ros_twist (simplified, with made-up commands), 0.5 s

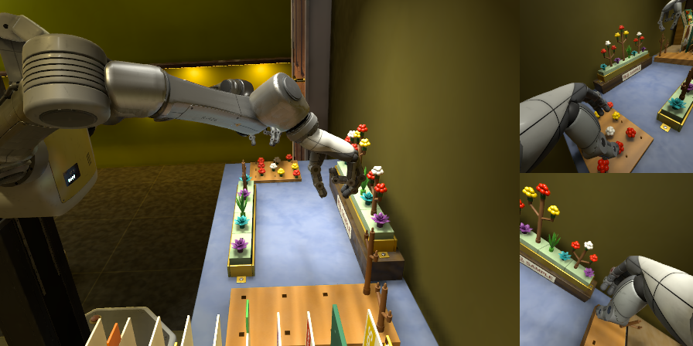R 780 -232 221, 2 0 -100, 100 -1 2, 30, tips 15 28 134, 25 74 135, 7 74 135, -11 44 71. L 632 378 111, -9 -42 -91, -91 40 -9, 62, tips 12 -12 134, 25 -89 136, 7 -90 135, -11 -44 71. Base. Camera 640 -918 586, -2 91 -42, 100 0 -5

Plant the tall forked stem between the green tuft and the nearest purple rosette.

right_twist: {linear: {x: 0.096, y: -0.161, z: -0.021}, angular: {x: 0.01, y: 0.03, z: 0.02}}
right_gripper: {position: 0.030}
right_thumb: {thumb_x: 0.000, thumb_y: 0.000, thumb_z: 0.000}
right_index: {index_x: 0.000, index_y: 0.000, index_z: 0.000}
right_middle: {middle_x: 0.000, middle_y: 0.000, middle_z: 0.000}
right_ring: {ring_x: 0.000, ring_y: 0.000, ring_z: 0.000}
left_twist: {linear: {x: 0.000, y: 0.000, z: 0.000}, angular: {x: 0.00, y: 0.00, z: 0.00}}
left_gripper: {position: 0.062}
left_thumb: {thumb_x: 0.000, thumb_y: 0.000, thumb_z: 0.000}
left_index: {index_x: 0.000, index_y: 0.000, index_z: 0.000}
left_middle: {middle_x: 0.000, middle_y: 0.000, middle_z: 0.000}
left_ring: {ring_x: 0.000, ring_y: 0.000, ring_z: 0.000}
cmd_vel: {linear: {x: 0.000, y: 0.000}, angular: {z: 0.000}}
